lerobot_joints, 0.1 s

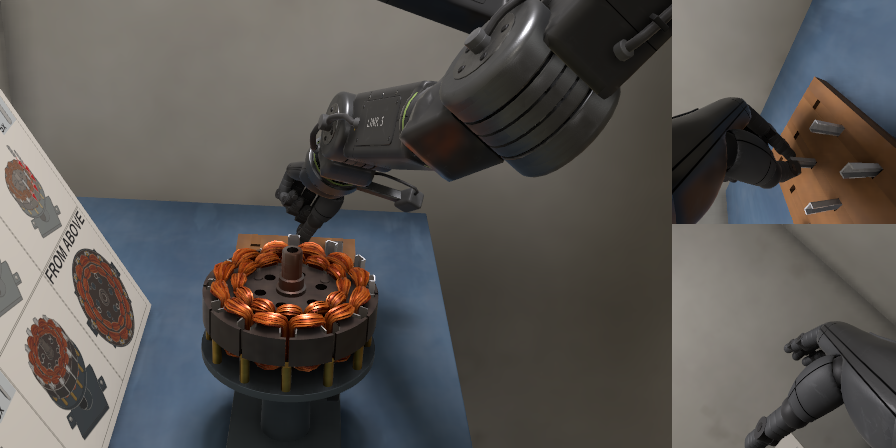R joints 4 0 -7 103 44 -14 50, 587 -85 389, 58 81 12, 81 -59 5, 81, tips 13 -10 103, 18 89 104, 3 90 105, -11 90 102, -24 88 86. L joints 39 15 -89 74 26 -27 -13, 441 -57 52, 40 6 -92, -7 100 4, 0, tips 13 -32 105, 14 -46 106, 5 -37 62, -9 -34 55, -18 -33 50. Torso joints 916. Base. Camera 363 899 572, 3 -89 -46, -100 -7 6
{"right_j1.pos": 4.4, "right_j2.pos": 0.0, "right_j3.pos": -7.4, "right_j4.pos": 103.4, "right_j5.pos": 44.0, "right_j6.pos": -14.0, "right_j7.pos": 50.4, "right_grip.pos": 100, "right_thumb_x.pos": 12.5, "right_thumb_y.pos": -10.4, "right_thumb_z.pos": 103.3, "right_index_x.pos": 17.8, "right_index_y.pos": 89.0, "right_index_z.pos": 104.3, "right_middle_x.pos": 3.3, "right_middle_y.pos": 89.6, "right_middle_z.pos": 105.3, "right_ring_x.pos": -10.6, "right_ring_y.pos": 89.9, "right_ring_z.pos": 102.2, "right_little_x.pos": -23.6, "right_little_y.pos": 87.9, "right_little_z.pos": 85.8, "left_j1.pos": 38.6, "left_j2.pos": 15.1, "left_j3.pos": -89.0, "left_j4.pos": 73.7, "left_j5.pos": 26.0, "left_j6.pos": -27.2, "left_j7.pos": -13.4, "left_grip.pos": 0, "left_thumb_x.pos": 12.7, "left_thumb_y.pos": -32.0, "left_thumb_z.pos": 104.6, "left_index_x.pos": 13.9, "left_index_y.pos": -46.4, "left_index_z.pos": 105.8, "left_middle_x.pos": 5.2, "left_middle_y.pos": -36.8, "left_middle_z.pos": 62.3, "left_ring_x.pos": -8.6, "left_ring_y.pos": -33.6, "left_ring_z.pos": 55.4, "left_little_x.pos": -17.7, "left_little_y.pos": -32.8, "left_little_z.pos": 50.0, "t1.pos": 915.7, "forward.pos": 0.0, "left.pos": 0.0, "turn_left.pos": 0.0}

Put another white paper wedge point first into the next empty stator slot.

{"right_j1.pos": 4.4, "right_j2.pos": 0.0, "right_j3.pos": -7.4, "right_j4.pos": 103.4, "right_j5.pos": 44.0, "right_j6.pos": -14.0, "right_j7.pos": 50.4, "right_grip.pos": 100, "right_thumb_x.pos": 12.5, "right_thumb_y.pos": -10.3, "right_thumb_z.pos": 103.3, "right_index_x.pos": 17.8, "right_index_y.pos": 89.0, "right_index_z.pos": 104.3, "right_middle_x.pos": 3.3, "right_middle_y.pos": 89.6, "right_middle_z.pos": 105.3, "right_ring_x.pos": -10.6, "right_ring_y.pos": 89.9, "right_ring_z.pos": 102.2, "right_little_x.pos": -23.6, "right_little_y.pos": 87.8, "right_little_z.pos": 85.8, "left_j1.pos": 38.6, "left_j2.pos": 15.1, "left_j3.pos": -88.9, "left_j4.pos": 73.8, "left_j5.pos": 26.0, "left_j6.pos": -27.4, "left_j7.pos": -13.3, "left_grip.pos": 0, "left_thumb_x.pos": 12.7, "left_thumb_y.pos": -35.3, "left_thumb_z.pos": 104.5, "left_index_x.pos": 13.7, "left_index_y.pos": -42.4, "left_index_z.pos": 105.5, "left_middle_x.pos": 5.2, "left_middle_y.pos": -36.9, "left_middle_z.pos": 62.4, "left_ring_x.pos": -8.6, "left_ring_y.pos": -33.5, "left_ring_z.pos": 55.4, "left_little_x.pos": -18.2, "left_little_y.pos": -33.0, "left_little_z.pos": 49.3, "t1.pos": 915.7, "forward.pos": -0.2, "left.pos": -0.1, "turn_left.pos": 0.0}
